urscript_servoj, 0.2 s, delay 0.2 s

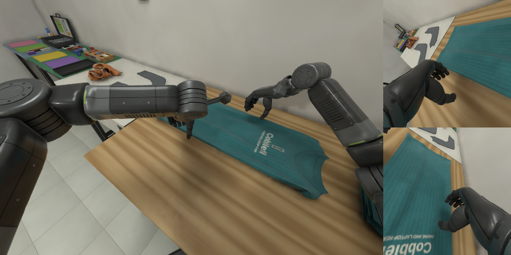R joints 76 43 -44 80 72 -78 -10, 634 -266 86, 0 0 -100, 82 57 0, 54, tips 15 12 124, 21 82 125, 4 82 125, -13 82 122, -28 84 109. L joints 108 16 -94 100 61 -96 103, 536 22 86, 0 0 -100, -93 -36 -1, 54, tips 15 -12 124, 21 -81 125, 4 -81 125, -13 -82 122, -28 -84 109. Torso joints 178. Base. Head 0 35. Camera 168 -2 462, 71 0 -71, 0 -100 0
servoj([1.3336, 0.7491, -0.7613, 1.3914, 1.2623, -1.3647, -0.1706]) # right
rq_move(111) # right
set_thumb([0.015, 0.012, 0.124]) # right
set_index([0.021, 0.082, 0.125]) # right
set_middle([0.004, 0.082, 0.125]) # right
set_ring([-0.013, 0.082, 0.122]) # right
set_little([-0.028, 0.084, 0.109]) # right
servoj([1.8899, 0.2879, -1.6403, 1.7521, 1.0724, -1.6792, 1.8001]) # left
rq_move(110) # left
set_thumb([0.015, -0.012, 0.124]) # left
set_index([0.021, -0.081, 0.125]) # left
set_middle([0.004, -0.081, 0.125]) # left
set_ring([-0.013, -0.082, 0.122]) # left
set_little([-0.028, -0.084, 0.109]) # left
set_torso([0.178])
set_base([0.000, 0.000, 0.0000])
set_head([-0.0012, 0.6113])

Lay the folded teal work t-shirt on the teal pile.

servoj([1.4439, 0.5708, -0.7851, 1.0166, 1.3366, -1.3727, -0.5339]) # right
set_thumb([0.015, 0.012, 0.125]) # right
set_middle([0.004, 0.081, 0.125]) # right
set_little([-0.028, 0.083, 0.109]) # right
servoj([1.8644, -0.0401, -1.6400, 1.4191, 1.0920, -1.7591, 1.9138]) # left
set_thumb([0.015, -0.011, 0.124]) # left
set_index([0.021, -0.082, 0.125]) # left
set_middle([0.004, -0.082, 0.125]) # left
set_base([0.000, 0.000, 0.0003])
set_head([-0.0027, 0.6118])
